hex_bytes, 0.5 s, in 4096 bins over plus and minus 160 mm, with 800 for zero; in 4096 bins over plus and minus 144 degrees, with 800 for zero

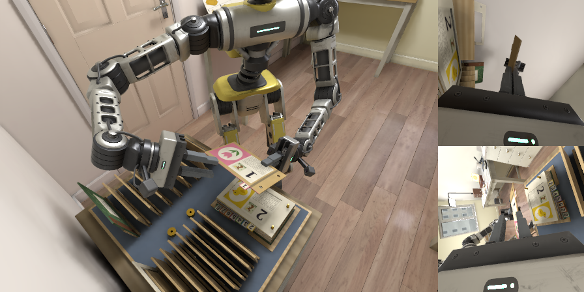R -50 398 327, 88 46 12, -39 84 -39, 24. L 91 490 402, -67 -37 -64, 28 -93 25, 1. Base. Camera 642, -5 71 70, 100 7 0

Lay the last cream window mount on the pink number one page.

95A9FE51774185173EC8F9B154271F8ED83C80EFF0800800800
